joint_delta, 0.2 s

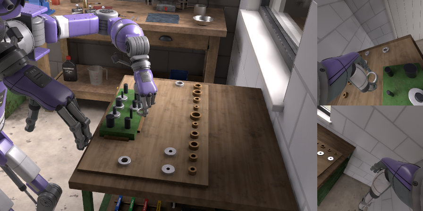R joints 28 116 21 112 104 -66 32, 457 -337 325, 0 0 -100, 100 0 0, 96, tips 15 -12 123, 21 106 124, 4 106 125, -13 107 122. L joints 112 58 -87 112 87 -52 -1, 500 134 101, 0 0 -100, -58 82 0, 21, tips 15 -21 124, 15 -70 126, 7 -45 63, -10 -43 56. Torso joints 413. Base. Camera 742 -783 690, -17 84 -51, 97 22 4

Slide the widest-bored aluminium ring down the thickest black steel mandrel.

R503501502498502498499500 L527515494605458484610485t501482496i502518495m500500500r500500500 T498
